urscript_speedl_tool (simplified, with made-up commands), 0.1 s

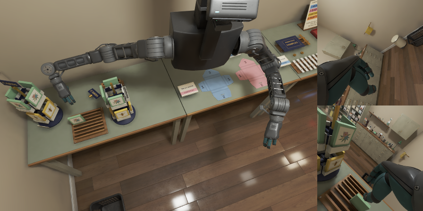R -570 1035 604, 2 100 -7, 52 -7 -85, 36, tips 15 21 125, 23 72 125, 6 72 125, -10 41 66. L 593 1030 311, 23 89 -40, 54 22 81, 24, tips 15 -27 125, 24 -66 126, 6 -66 125, -10 -40 66. Base. Camera 1311, -1 88 47, 100 1 0

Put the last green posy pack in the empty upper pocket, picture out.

right: speedl(in_tool([-0.142, 0.035, 0.132, 0.03, -0.51, 0.12]), a=5)
right: rq_move(160)
right: set_thumb([0.000, 0.000, 0.000])
right: set_index([0.000, 0.000, 0.000])
right: set_middle([0.000, 0.000, 0.000])
right: set_ring([0.000, 0.000, 0.000])
left: speedl(in_tool([0.000, 0.000, 0.000, 0.00, 0.00, 0.00]), a=5)
left: rq_move(190)
left: set_thumb([0.000, 0.000, 0.000])
left: set_index([0.000, 0.000, 0.000])
left: set_middle([0.000, 0.000, 0.000])
left: set_ring([0.000, 0.000, 0.000])
set_base([0.000, 0.000, 0.00])
